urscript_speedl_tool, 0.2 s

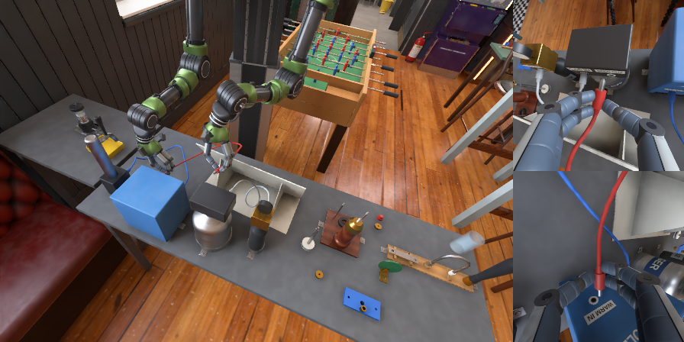R -294 752 613, 47 83 -28, 81 -54 -23, 8, tips 0 -12 144, 12 12 145, -12 14 146. L -67 601 518, 14 84 -52, -90 32 28, 7, tips 0 12 143, 12 -12 146, -12 -12 145. Base. Camera 862, 7 76 65, 100 -10 0

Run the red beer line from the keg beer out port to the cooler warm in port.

speedl(in_tool([-0.006, -0.012, 0.013, -0.11, 0.06, 0.06]), a=5) # right
rq_move(255) # right
set_thumb([0.000, 0.000, 0.000]) # right
set_index([0.000, 0.000, 0.000]) # right
set_middle([0.000, 0.000, 0.000]) # right
speedl(in_tool([-0.009, 0.017, 0.010, 0.08, -0.03, 0.06]), a=5) # left
rq_move(255) # left
set_thumb([0.000, 0.000, 0.000]) # left
set_index([0.000, 0.000, 0.000]) # left
set_middle([0.000, 0.000, 0.000]) # left
set_base([0.000, 0.000, 0.00])
